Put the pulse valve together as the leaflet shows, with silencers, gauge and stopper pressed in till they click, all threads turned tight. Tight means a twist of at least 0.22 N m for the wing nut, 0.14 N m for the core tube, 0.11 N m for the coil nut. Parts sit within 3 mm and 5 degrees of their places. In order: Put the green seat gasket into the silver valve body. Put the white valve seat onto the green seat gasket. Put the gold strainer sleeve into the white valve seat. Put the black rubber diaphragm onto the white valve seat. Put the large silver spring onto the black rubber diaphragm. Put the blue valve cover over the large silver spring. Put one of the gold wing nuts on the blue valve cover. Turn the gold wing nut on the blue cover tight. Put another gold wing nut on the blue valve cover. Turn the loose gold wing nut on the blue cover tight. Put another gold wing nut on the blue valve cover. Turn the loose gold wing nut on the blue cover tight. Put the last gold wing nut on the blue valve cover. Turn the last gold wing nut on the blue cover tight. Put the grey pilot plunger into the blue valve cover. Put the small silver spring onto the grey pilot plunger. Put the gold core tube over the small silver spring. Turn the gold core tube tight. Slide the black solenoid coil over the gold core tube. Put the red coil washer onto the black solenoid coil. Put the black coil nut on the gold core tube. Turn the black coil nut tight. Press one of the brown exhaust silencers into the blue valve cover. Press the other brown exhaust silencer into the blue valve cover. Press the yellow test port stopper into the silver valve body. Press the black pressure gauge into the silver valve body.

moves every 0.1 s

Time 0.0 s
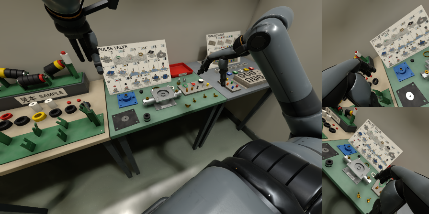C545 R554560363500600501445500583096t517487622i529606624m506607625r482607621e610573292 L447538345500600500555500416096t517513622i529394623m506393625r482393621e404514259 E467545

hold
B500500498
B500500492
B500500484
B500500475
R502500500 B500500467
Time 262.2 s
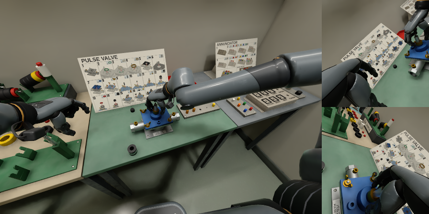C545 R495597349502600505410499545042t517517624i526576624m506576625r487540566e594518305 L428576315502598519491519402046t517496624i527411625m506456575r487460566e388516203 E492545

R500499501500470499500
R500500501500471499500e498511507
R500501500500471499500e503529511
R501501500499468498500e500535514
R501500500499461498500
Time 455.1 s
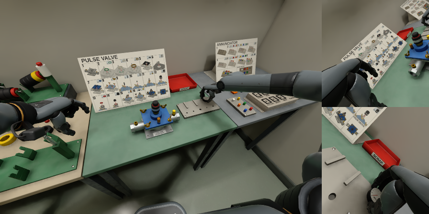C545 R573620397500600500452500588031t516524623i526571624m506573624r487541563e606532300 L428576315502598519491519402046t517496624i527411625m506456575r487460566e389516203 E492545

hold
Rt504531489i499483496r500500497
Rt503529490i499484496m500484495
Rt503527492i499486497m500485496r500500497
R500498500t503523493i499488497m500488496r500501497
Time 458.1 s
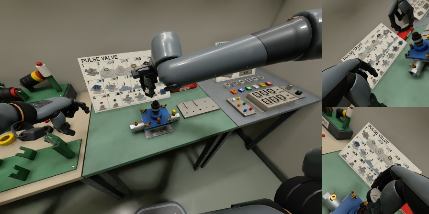C545 R485572349499600502452498587031t517523623i526570624m506572624r486543557e586505302 L428576315502598519491519402046t517496624i527411625m506456575r487460566e389516203 E492545

R466533482e469505521
R473542485500500501500e473513522
R478546488e474518521
R480547489
R482540490
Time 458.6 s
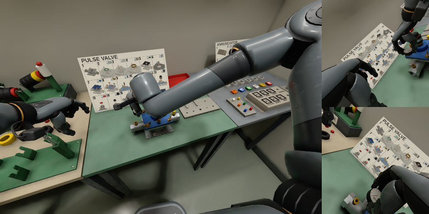C545 R471595342498600502452498588031t517523623i526570624m506572624r486543557e570511313 L428576315502598519491519402046t517496624i527411625m506456575r487460566e388516203 E492545

R485532491
R491520495501500500500
R497508498
hold
R501500500
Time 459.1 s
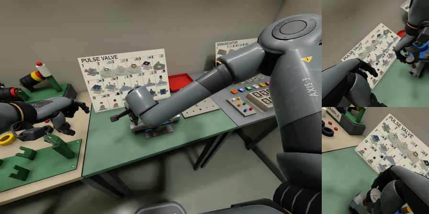C545 R468602340498600503452497588031t517523623i526570624m506572624r486543557e565517317 L428576315502598519491519402046t517496624i527411625m506456575r487460566e389516203 E492545

hold
R500501500
R500503500500499499500
R500505501500499498500
R500505501499499497500
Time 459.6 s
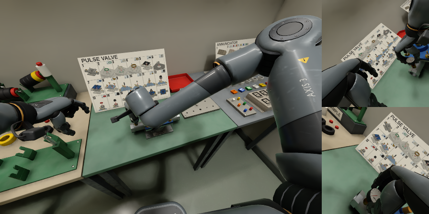C545 R468603340500600503451498587031t517523623i526570624m506572624r486543557e564518318 L428576315502598519491519402046t517496624i527411625m506456575r487460566e389516203 E492545

R500505501e493497500
R500504500500499499500e495498500
R500502500
R500502500
R500502500
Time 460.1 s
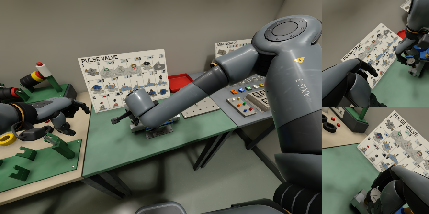C545 R468606340502600502450499586031t517523623i526570624m506572624r486543557e562518318 L428577315502598519491519402046t517496624i527411625m506456575r487460566e388516203 E492545

R500502500
R500503500
R500503499
R500503499
R500502500
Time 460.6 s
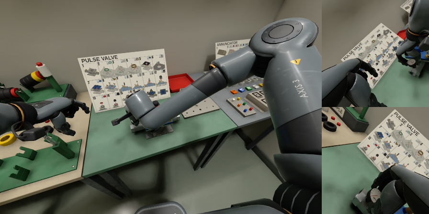C545 R468607340502600502450499587031t517523623i526570624m506572624r486543557e562519318 L428577315502598519491519402046t517496624i527411625m506456575r487460566e389516203 E492545

R500501500
hold
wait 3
R501501500
hold
hold
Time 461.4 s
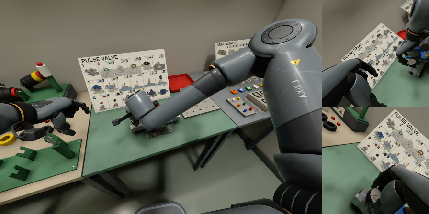C545 R468607340502600502450499586031t517523623i526570624m506572624r486543557e562519319 L428577315502598519491519402046t517496624i527411625m506456575r487460566e389516204 E492545

R500503500t503528492i499487497m500485495
R500506500t504533488i499484495m500483493
R501509500t504534487i499483495m500482493
R501512500
R501514500t504535487i499484496m500483494
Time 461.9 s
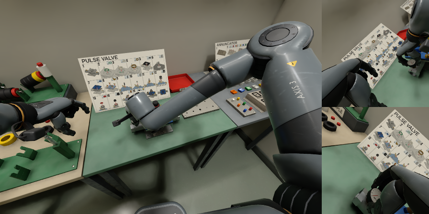C545 R468608341501600503450498586030t516524623i526570624m506571624r486543557e562521320 L428576315502598519491519402046t517496624i527411625m506456575r487460566e388516204 E492545

R501515500
R501516500
hold
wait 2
R501511500
R501506500
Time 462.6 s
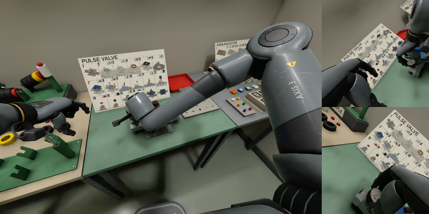C545 R468608341501600503450498587030t516524623i526570624m506572624r486543557e562521320 L428576315502598519491519402046t517496624i527411625m506456575r487460566e388516204 E492545

R501502500
R501498500
R500498500
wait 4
R500498500t502518495i499491498m500491497
Rt500501500i500499500m500499500
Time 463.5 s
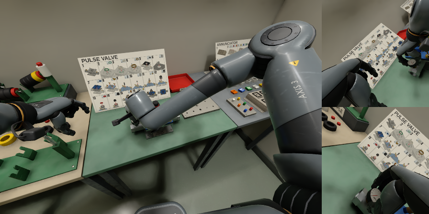C545 R468607340502600502450499587031t516524623i526571624m506572624r486543557e563520319 L428576315502598519491519402046t517496624i527411625m506456575r487460566e389516203 E492545

R500497500t500499500i500501500m500501500
R500495500t500499500i500502500m500501500
R500491500t500499500i500502500m500502500e499490496
R500488499t500498500i500503500m500503500e499488495
R500485499t500491500i501507500m500508500r500498504e502490495
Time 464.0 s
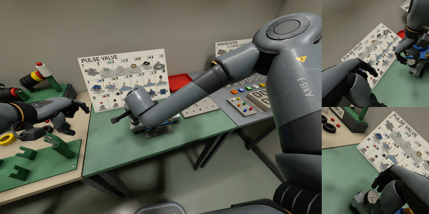C545 R468604340502600502450499586037t516521623i526574625m506575625r486543557e562517317 L428576315502598519491519402046t517496624i527411625m506456575r487460566e389516203 E492545

R501484500t500492500i501506500m500506500r500498506
R501490501t500495500m500502500r500498507
R500496500r500499505
Rr500499504
hold
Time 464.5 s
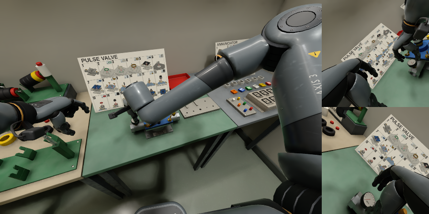C545 R468599340502600502450499587049t516514623i527579625m506580625r487540565e564514316 L428576315502598519491519402046t517496624i527411625m506456575r487460566e389516203 E492545

R501499500r500500502
R506489501500499500500
R513477503501497501500
R521466504501496502500
R528461505501494502500e538483478
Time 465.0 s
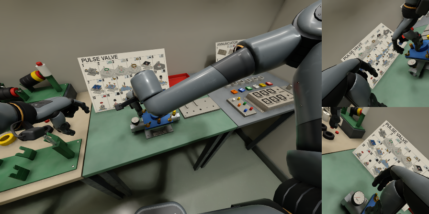C545 R475588342500600504446497584049t516514623i527580625m506580625r487540567e572510312 L428576315502598519491519402046t517496624i527411625m506456575r487460566e389516203 E492545

R536467509501493501500e543486474
R544476513501494501500
R547485518501494502500
R549492522501494502500
R552496522502494501500e539509470
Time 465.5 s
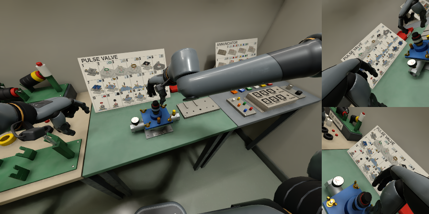C545 R498578351496600506436493577049t516514623i527580625m506580625r487540567e596510298 L428576315502598519491519402046t517496624i527411625m506456575r487460566e388516203 E492545

R554497518502493501500e536509467
R555497512501493502500e534512465
R557498507501494502500e532515462
R557499502502494501500e528516460
R555498499502493501500
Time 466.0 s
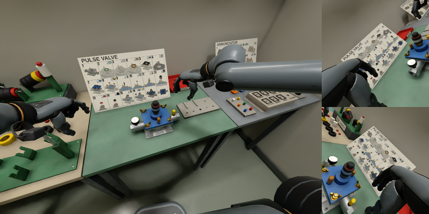C545 R528577356491599509428487568049t516514623i527580625m506580625r487540567e615517278 L428576315502598519491519402046t517496624i527411625m506456575r487460566e388516203 E492545

R554497501501493501500
R553497505501494500500
R553498509501494500500
R553498511501493501500
R552498511501493501500
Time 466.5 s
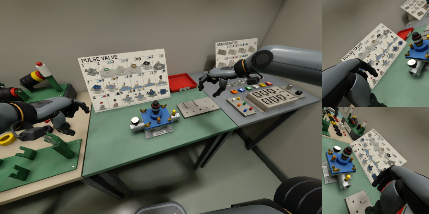C545 R557576360487599510421483559049t516514623i527580625m506580625r487540567e622524264 L428576315502598519491519402046t517496624i527411625m506456575r487460566e389516203 E492545

R549498510501494501500
R542498508501495501500
R532499506501496501500
R517500504
R505500502500499499500
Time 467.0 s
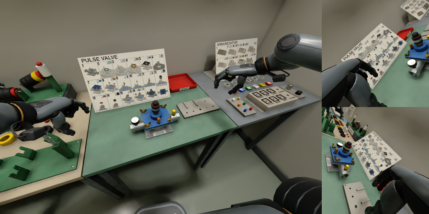C545 R573575363484598510417481553049t516514623i527580625m506580625r487540567e622525263 L428576315502598519491519402046t517496624i527411625m506456575r487460566e388516203 E492545

hold
hold
hold
hold
hold
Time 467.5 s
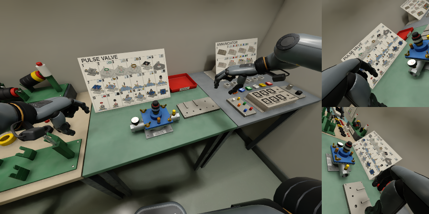C545 R573575364485598510417481552049t516514623i527580625m506580625r487540567e622524263 L428576315502598519491519402046t517496624i527411625m506456575r487460566e388516203 E492545

hold
hold
hold
hold
hold
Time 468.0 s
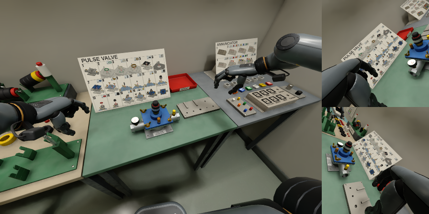C545 R573575364485598510417481552049t516514623i527580625m506580625r487540567e622524263 L428576315502598519491519402046t517496624i527411625m506456575r487460566e389516203 E492545

done
